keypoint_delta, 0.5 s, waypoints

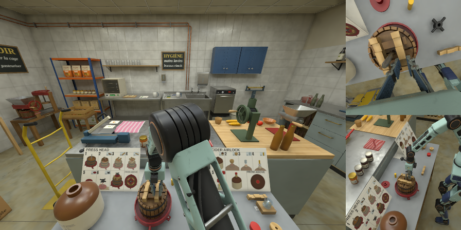R -87 627 431, 0 100 0, 100 0 -1, 21. Base. Camera 817, 0 37 93, 100 0 0

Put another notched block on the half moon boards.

R500503499490499500510499500
